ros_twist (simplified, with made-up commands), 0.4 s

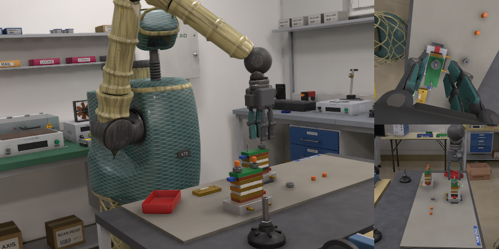R 548 54 161, 1 1 -100, 99 -15 1, 42. Camera 1482 -972 410, -78 61 -15, 62 78 -6

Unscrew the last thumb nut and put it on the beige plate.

twist: {linear: {x: -0.004, y: 0.001, z: -0.066}, angular: {x: -0.02, y: 0.00, z: -0.02}}
gripper: {position: 0.042}
